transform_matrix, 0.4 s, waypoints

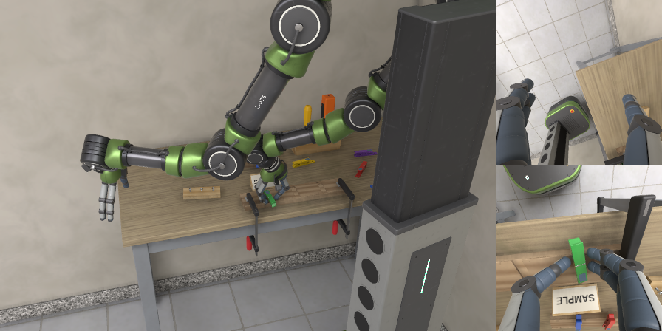R 420 96 38, 18 -1 -98, 21 98 3, 24, tips 0 -21 145, 12 19 147, -12 20 147. L 470 591 164, 10 2 -99, 79 -61 7, 126, tips 0 75 145, 12 -74 147, -12 -74 147. Base. Camera -779 784 1038, 75 -38 -53, -46 -89 -1
right matrix: -0.961 0.212 0.177 0.420 0.214 0.977 -0.009 0.096 -0.174 0.029 -0.984 0.038; gripper: 0.024; thumb: 0.000 -0.021 0.145; index: 0.012 0.019 0.147; middle: -0.012 0.020 0.147
left matrix: 0.603 0.791 0.103 0.470 0.794 -0.607 0.019 0.591 0.078 0.071 -0.994 0.164; gripper: 0.126; thumb: 0.000 0.075 0.145; index: 0.012 -0.074 0.147; middle: -0.012 -0.074 0.147
base: 0.000 0.000 0.000

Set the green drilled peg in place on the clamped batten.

right matrix: -0.961 0.209 0.180 0.419 0.214 0.977 0.005 0.096 -0.175 0.043 -0.984 0.037; gripper: 0.012; thumb: 0.000 -0.015 0.145; index: 0.012 0.012 0.147; middle: -0.012 0.012 0.147
